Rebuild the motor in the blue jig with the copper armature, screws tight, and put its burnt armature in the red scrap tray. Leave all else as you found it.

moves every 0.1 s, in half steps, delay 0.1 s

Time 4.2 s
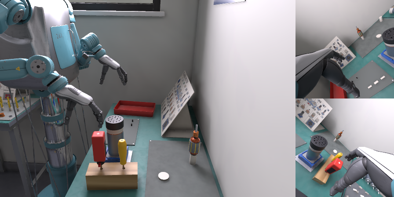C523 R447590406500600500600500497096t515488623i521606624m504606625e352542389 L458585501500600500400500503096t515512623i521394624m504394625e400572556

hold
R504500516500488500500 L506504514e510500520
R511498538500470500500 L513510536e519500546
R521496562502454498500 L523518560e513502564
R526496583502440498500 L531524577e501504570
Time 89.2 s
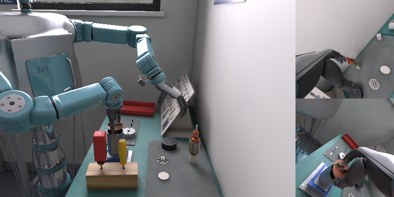C523 R467612441500600501505499600066t515507624i524587625m507587625e412566375 L525598443500600500402500522075t515497624i524409625m506404625e487532519

R499456498 Lt500486500i500512500m500512500
R499452492t500509500i500496501 Lt500488500i500512500m500512500
R500458474 Lt500497500i500505500m500512500
R502468454i500495500m500496499 Lt500498500i500505500m500505500
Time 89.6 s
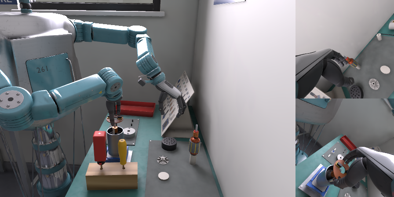C523 R467603441500600501505499600065t514507624i524587625m507588626e414563373 L525598443500600500402500522046t515482624i524423625m506419626e487532519

R503476440t501510500i500494500m500495500 Lt500498500m500505500
R501482436t501511500 Lt500498500m500501500
R500484435m500495500 Lt500499500m500502500
R502486434 Lt500499500i500502500m500501500
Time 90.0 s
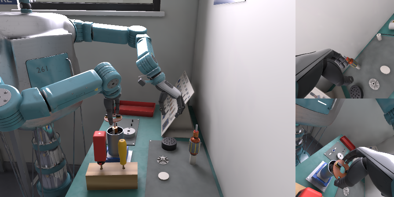C523 R467597429500600501505499600065t514508624i524587626m507588626e411560366 L525598443500600500402500522038t515480624i524427625m506426625e487532519

R502486434 Lt500494499i500503499m500504499
R500484435 L496500500500498500500t500499500i501500500m500501500
R502484434 L473502498500494500500i500499500
R503484436500500500500 L446504497500488500500
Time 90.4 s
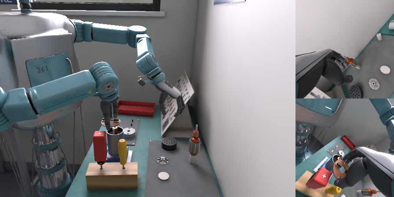C523 R468594415500600501505499600065t514508624i525587626m507588626e407557360 L525598443500600500402500522032t515476624i524430625m506429625e487532519

R501486447 L418504496502482499500
R500492461 L398506496501478497500e500506474
R499496478t502511500i498494500m500494499e496488491 L389506495501476497500e498508464
L387506496501476497500e495516452
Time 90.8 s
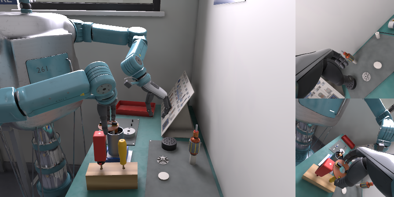C523 R468591403500600501505499600065t514508624i525587626m507588626e404555357 L509599443501600500400501510035t515478624i524428625m506428625e487533516

L387506494501476497500e492524445
L387508494502476499500e487526434
L391506495500476500500e485504424
R500500500 L400506495502478499500e482486418
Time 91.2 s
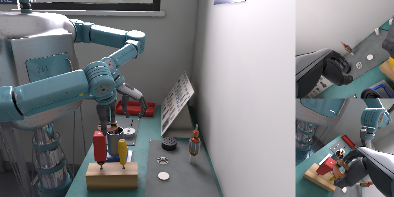C523 R468591402500600501505499600065t515508625i523587626m507587625e404554356 L485601442503600500400503492035t515478624i524428625m506428625e486537505

L427504497502484499500e480494434
L451502497502488499500e484506457
L476502500e491506480
L493500499
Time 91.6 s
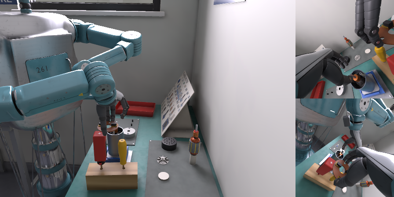C523 R468591402500600501505499600065t515508625i523587626m507587625e404554356 L468601441504600501402504479035t515478624i524428625m506428625e482537492

hold
hold
hold
L499522503
L500544504
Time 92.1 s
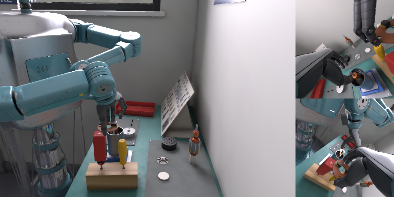C523 R468591402500600501505499600065t515508625i523587626m507587625e404554356 L467601441504600501402504479035t515478624i524428625m506428625e482537491

L499554503
L498552501500502500500
L498546501
Rt500511500i500494500m500495500 L500538500e496514495
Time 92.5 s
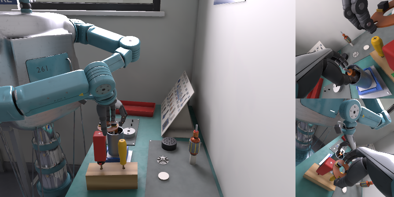C523 R468591402500600501505499600065t515508625i523587626m507587625e404554356 L467612441504600501402504479035t515478624i524428625m506428625e480543491

L500522500
hold
Lt500502500
hold
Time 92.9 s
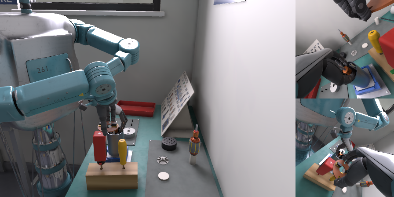C523 R468591402500600501505499600065t515508625i524587626m507587626e404554356 L467617441504600501402504479034t515477624i524428625m506428625e480545490

Lt500499500i500502500m500503500
Lt500493500i500508500m500509500
Lt500490500i500511500m500512500
Lt500490500i500511500m500508500
Lt500497500i500505500m500506500
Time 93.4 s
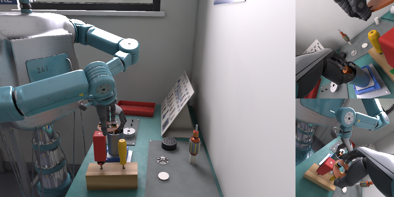C523 R468591402500600501505499600065t515508625i524587626m507587626e404554356 L467617441504600501402504479022t515472624i524434625m506435626e480545490

Lt500498499i500502499m500503499
Lt501486495i499507497m500508496
Lt503474490i498512495m500512494
Lt503471488i497514495m499513493
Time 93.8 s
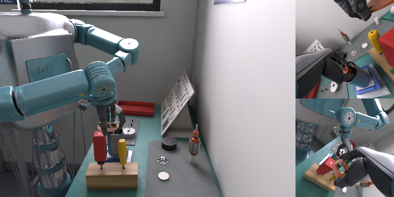C523 R468591402500600501505499600065t515508625i524587626m507587626e404554356 L467617441504600501402504479015t515469624i524438625m506440625e480545490

Li497514495m499514493
Li497515495
hold
Lt503479492i498512496m500511495
Lt502482494i499511496m500509496
hold
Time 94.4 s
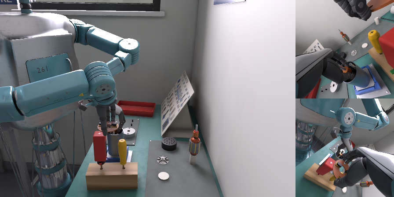C523 R468591402500600501505499600065t515508625i524587626m507587626e404554356 L467617441504600501402504479013t515467623i523438625m506440625e480545490

Lt502479492i498512496m500511495
Lt503475490i497513495m500512494
Lt503473489i497515495m499514494
hold
hold
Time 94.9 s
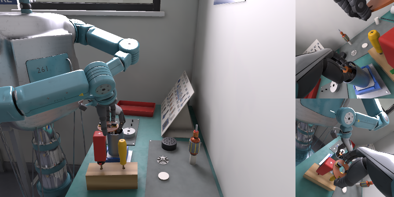C523 R468591402500600501505499600065t515508625i524587626m507587626e404554356 L467617441504600501402504479013t515468624i524439625m507440625e480545490

hold
L500480500t503474490i497514495m500512495
L500460500t503475490
L502446499t503472489i497515494m500513494
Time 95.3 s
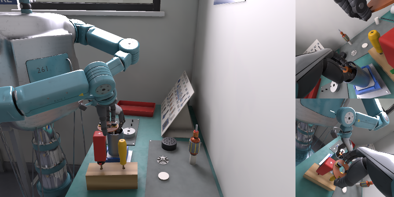C523 R468591402500600501505499600065t515508625i524587626m507587626e404554356 L467616442504600501402504479013t515468624i524439626m505441625e480545490

L499436498t503471488i497516494m500514493
L499428498t504470486i497517493
L500424500t503471488i496516494e508442499
L500416500t503473489m499513493e505408491
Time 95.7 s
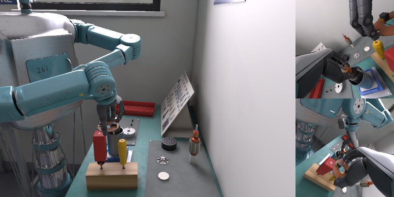C523 R468591402500600501505499600065t515508625i524587626m507587626e404554356 L467604441504600501402504479012t515467624i525439626m506441626e482539491

L499408498t503474489i496515494e501384491
L499406498t503475490i497515494m499512494e494388496
L501406502e487390506
L504406505500498500500i498514495e485398515
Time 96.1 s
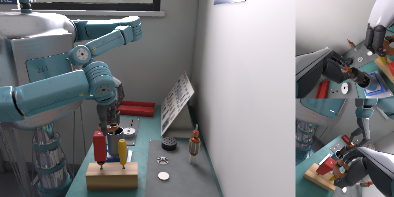C523 R468591402500600501505499600065t515508625i524587626m507587626e404554356 L467586441504600501402504479013t515468624i524439626m506441626e482518490

L508414514500494500500t503476491e484412524
L522454545501486502500e494434546
L537496580501478502500m500511495e505462567
Rt499511499 L546516598499472503500e517492584
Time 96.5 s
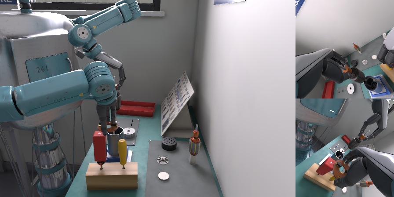C523 R468591402500600501505499600065t515508625i524587626m507587626e404554356 L469570446504600501403504475012t515468624i525439626m506441625e479499496

L547518599499472503500e516504589
L545518598500472500500
L542518597500472500500
L540520598501472502500
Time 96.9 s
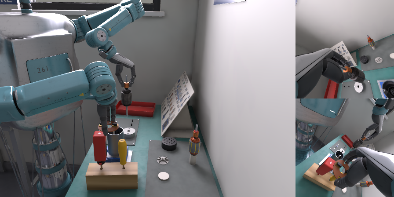C523 R468591403500600501505499600065t514508624i524587626m507588626e404554356 L479575467502600501410502455013t516468624i525439626m506441626e483499515

Rt502510500i499495500 L539522601502472504500t502477491m499510495e495524596
L531522602502474504500e488530599
L525522603503476503500e482534599
Rt501509500m500496500 L516522604504478505500e472534597
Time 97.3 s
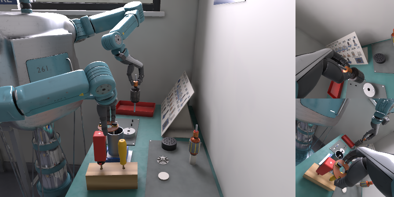C523 R468591402500600501505499600065t514508624i524587626m507588626e404554356 L487581489499600501421500438012t516468624i525439626m506441625e482505537

Rt500510500 L510524605505478507500e464528598
L503524603506480508500t503476491e457530592
Rm500495499 L496524602508482508500e450542591
Rt501511499 L488526603508486509500e440554589
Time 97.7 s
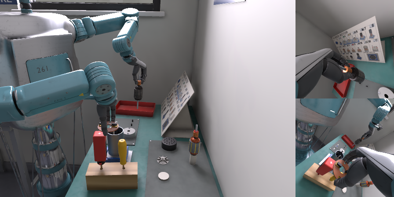C523 R468591402500600501505499600065t514508624i524587626m507588626e404554356 L490587511494600503433498426012t516468624i525439626m505442625e475513558

Ri499494500 L481528602508488509500e432558584
Re498500501 L475526600509488511500e424554576
L471526600509488511500
Rt501509500i499496500m500497500 L471526600509488511500
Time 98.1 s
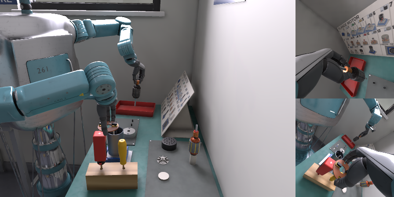C523 R468591403500600501505499600065t515508624i524587626m507587626e404554356 L486594534485599508440498420012t516467624i525439626m505442625e460525576

Rt500507500i499497500 L470528598509490511500e421522549
Rt500506500m500498500 L470528598510490513500e425510539
L470526598510490513500e432502529
Ri500496500 L472524592509490511500t501477491i496515494e439496524
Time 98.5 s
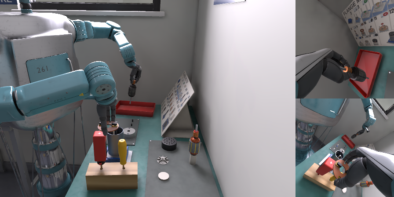C523 R468591403500600501505499600066t515507624i523587626m506588626e404554356 L479600556475596513447498415012t516467624i525439626m505442625e443530587

Rt500508500m500496499 L474522585508490509500e449494518
L479516563508494508500e462496512
L487508540504496505500
L495500518t501476490i497516494
